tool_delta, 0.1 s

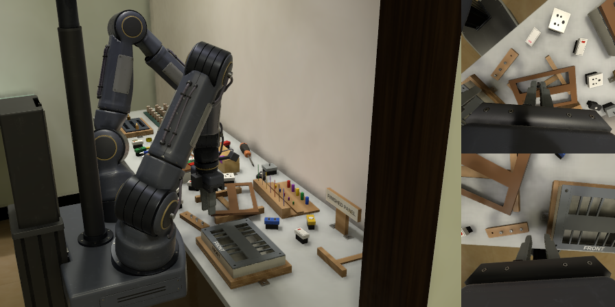R -81 726 1443, 0 100 0, 55 0 -84, 26. L -94 683 1631, -1 100 -1, 26 1 96, 7. Base. Camera 1576, -1 36 93, 100 2 0

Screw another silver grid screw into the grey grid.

R504463519500500447493 L491522506499500470493 B500500500
